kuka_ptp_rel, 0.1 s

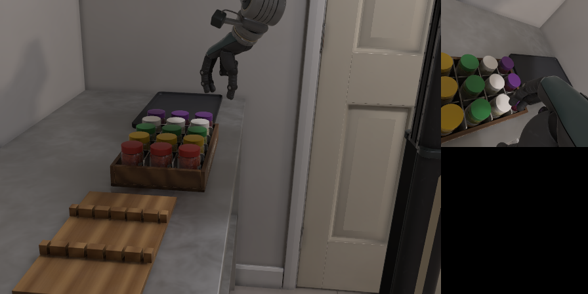R joints 76 21 -111 122 46 -109 152, 389 -33 182, 1 0 -100, 70 -71 0, 55, tips 15 12 125, 24 82 125, 7 82 125, -10 40 65, -22 39 59. Torso joints 872. Base. Camera 316 1021 446, 6 -93 -36, -100 -8 3

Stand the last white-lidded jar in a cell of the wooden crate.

PTP_REL {A1 0.93, A2 -3.57, A3 0.21, A4 0.43, A5 3.31, A6 -1.58, A7 3.43}
GRIP(55.9)
SET_torso({t1 -1.0})
